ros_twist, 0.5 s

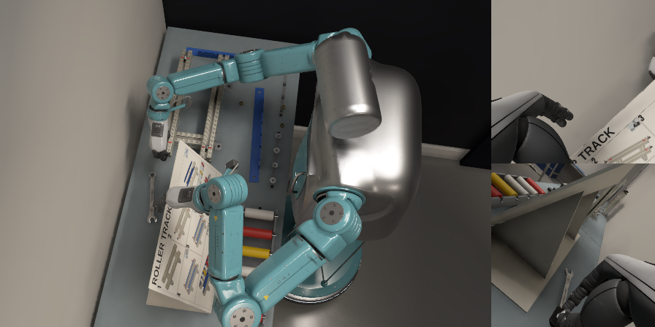R 552 -18 886, 0 5 -100, 1 100 5, 0, tips 15 37 124, 17 54 125, 6 45 63. L 420 236 1142, 0 0 -100, -100 0 0, 96, tips 15 12 123, 21 -106 124, 4 -106 125. Base. Camera 262 657 2365, 2 -42 -91, -99 -14 4

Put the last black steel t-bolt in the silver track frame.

right_twist: {linear: {x: 0.005, y: 0.008, z: -0.016}, angular: {x: 0.00, y: 0.00, z: 0.03}}
right_gripper: {position: 0.000}
right_thumb: {thumb_x: 0.000, thumb_y: 0.000, thumb_z: 0.000}
right_index: {index_x: 0.000, index_y: 0.000, index_z: 0.000}
right_middle: {middle_x: 0.000, middle_y: 0.000, middle_z: 0.000}
left_twist: {linear: {x: 0.000, y: 0.000, z: 0.000}, angular: {x: 0.00, y: 0.00, z: 0.00}}
left_gripper: {position: 0.096}
left_thumb: {thumb_x: 0.000, thumb_y: 0.000, thumb_z: 0.000}
left_index: {index_x: 0.000, index_y: 0.000, index_z: 0.000}
left_middle: {middle_x: 0.000, middle_y: 0.000, middle_z: 0.000}
cmd_vel: {linear: {x: 0.000, y: 0.000}, angular: {z: 0.000}}
